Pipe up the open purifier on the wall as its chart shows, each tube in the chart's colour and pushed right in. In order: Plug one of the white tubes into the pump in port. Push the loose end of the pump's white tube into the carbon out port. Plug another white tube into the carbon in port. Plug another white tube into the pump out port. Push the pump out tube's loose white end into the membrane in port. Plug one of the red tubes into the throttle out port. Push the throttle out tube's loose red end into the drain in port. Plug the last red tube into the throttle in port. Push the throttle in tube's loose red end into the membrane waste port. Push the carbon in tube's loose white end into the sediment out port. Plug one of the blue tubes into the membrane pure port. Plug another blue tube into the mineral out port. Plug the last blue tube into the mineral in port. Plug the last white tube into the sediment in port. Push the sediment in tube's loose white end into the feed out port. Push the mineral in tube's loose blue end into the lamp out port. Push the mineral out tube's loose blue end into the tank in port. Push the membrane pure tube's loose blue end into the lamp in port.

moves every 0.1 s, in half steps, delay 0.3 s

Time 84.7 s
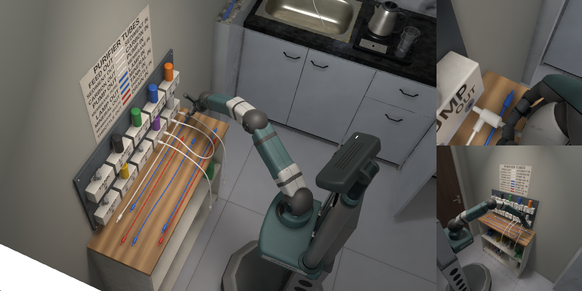C553 R487901592445581481529540587000t519542606i519556607m506545563e556809511

R494500505
R491500505
R491500505499500498500
R494504505
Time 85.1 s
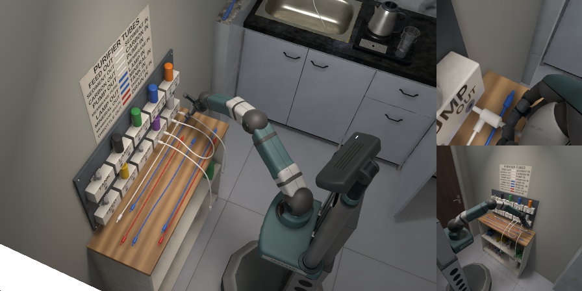C553 R486901593445581481529540587000t519542606i519556607m506545563e556809511

R497510505500500500500
R498508507
R495504507
R492502503
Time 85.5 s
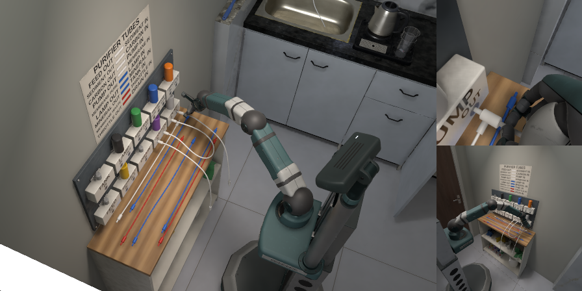C553 R485902594445581481529541587000t519542606i519556607m506545563e555812512

hold
hold
hold
hold
